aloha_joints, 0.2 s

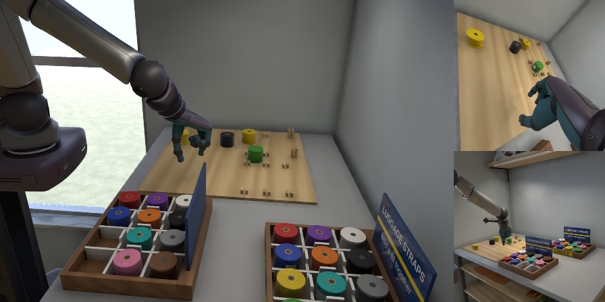R joints 64 25 52 110 20 35 -74, 492 -57 85, 0 0 -100, 76 65 0, 29, tips 15 16 124, 15 77 126, 7 43 74, -10 40 66, -21 39 59. Torso joints 598. Base. Camera 576 -857 455, 1 91 -41, 100 0 2
[1.118, 0.444, 0.902, 1.922, 0.348, 0.610, -1.286, 0.31, 0.015, 0.016, 0.124, 0.015, 0.077, 0.126, 0.007, 0.043, 0.074, -0.010, 0.040, 0.066, -0.021, 0.039, 0.059, 0.598, 0.000, 0.000, 0.000]

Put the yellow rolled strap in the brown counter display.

[0.856, 0.464, 0.824, 1.866, 0.288, 0.523, -1.087, 0.30, 0.015, 0.016, 0.124, 0.015, 0.078, 0.126, 0.007, 0.043, 0.074, -0.010, 0.040, 0.066, -0.022, 0.039, 0.059, 0.598, 0.000, 0.000, 0.000]
